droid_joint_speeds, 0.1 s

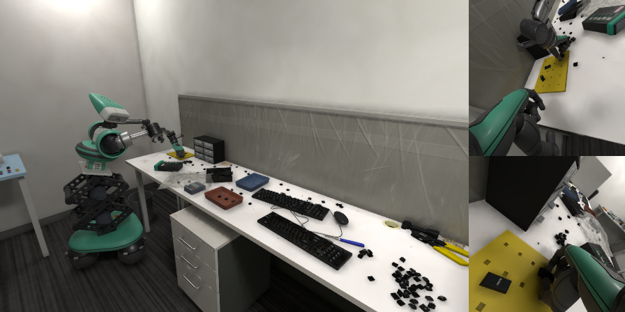R joints 123 6 -122 68 90 -95 137, 632 -98 4, 0 0 -100, 17 -99 0, 3, tips 17 33 105, 18 60 107, 7 43 71, -10 40 63, -21 39 57. L joints 121 70 -99 114 97 -54 -3, 545 196 86, 0 -1 -100, -70 71 0, 27, tips 17 -18 107, 17 -75 108, 6 -43 74, -10 -40 66, -21 -39 59. Torso joints 106. Base. Camera -152 -1978 702, 55 77 -33, 81 -59 -1

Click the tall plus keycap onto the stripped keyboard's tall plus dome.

[0.00, 0.00, 0.00, 0.00, 0.00, 0.00, 0.00, 1.00, 0.000, 0.000, 0.000, 0.000, 0.000, 0.000, 0.000, 0.000, 0.000, 0.000, 0.000, 0.000, 0.000, 0.000, 0.000, 0.00, 0.00, 0.00, 0.00, 0.00, 0.00, 0.00, 0.72, 0.000, 0.000, 0.000, 0.000, 0.000, 0.000, 0.000, 0.000, 0.000, 0.000, 0.000, 0.000, 0.000, 0.000, 0.000, 0.000, 0.000, 0.000, 0.00]
